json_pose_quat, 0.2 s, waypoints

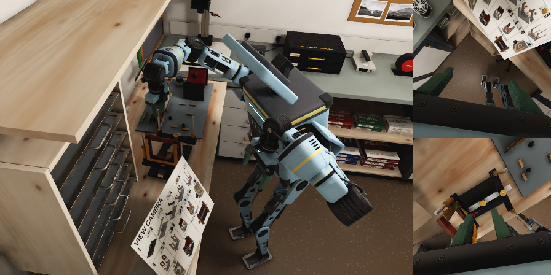R 520 -218 306, -3 -4 -100, -79 -61 5, 36. L 317 289 353, 26 0 -97, 0 -100 0, 110. Base. Camera 760 878 1175, -30 -67 -68, -93 37 3
{"right": {"position": [0.520, -0.218, 0.306], "rotation": [0.025, 0.896, -0.443, -0.002], "gripper": 0.036}, "left": {"position": [0.317, 0.289, 0.353], "rotation": [0.001, 0.991, -0.001, 0.131], "gripper": 0.110}, "base": [0.000, 0.000, 0.000]}

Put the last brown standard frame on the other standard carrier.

{"right": {"position": [0.511, -0.268, 0.306], "rotation": [0.036, 0.866, -0.498, 0.002]}}
